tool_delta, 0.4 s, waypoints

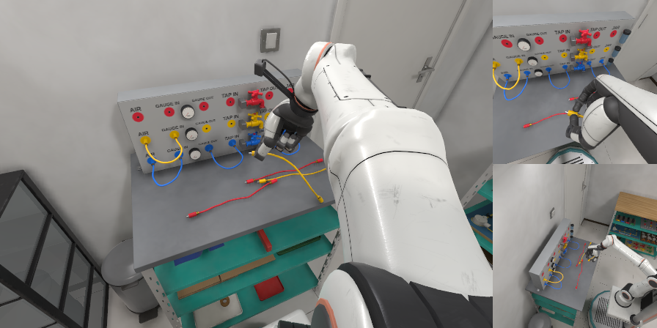R 31 377 507, -47 87 -18, 18 30 94, 0, tips 25 51 154, 26 78 156, 9 64 89, -15 61 80, -31 59 73. Base. Head -23 38. Camera 586, 0 62 78, 100 0 0

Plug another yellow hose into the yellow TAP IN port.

R566505453470499547500t501513494i502490494m500500500r500501500l501500500 B500500500
